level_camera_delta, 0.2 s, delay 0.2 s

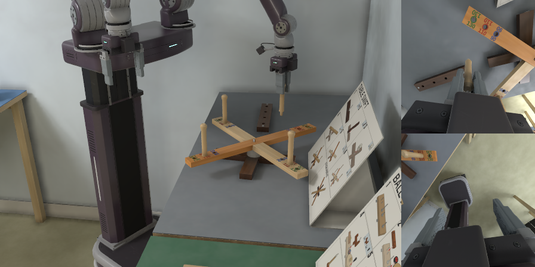R -234 402 1307, 0 100 0, -76 0 -65, 94. L 266 554 1574, 0 100 1, -69 1 -72, 20. Base. Camera 739, -2 41 91, 100 4 0

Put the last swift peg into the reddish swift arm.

R500500500 L526495459499500500480 B500500500
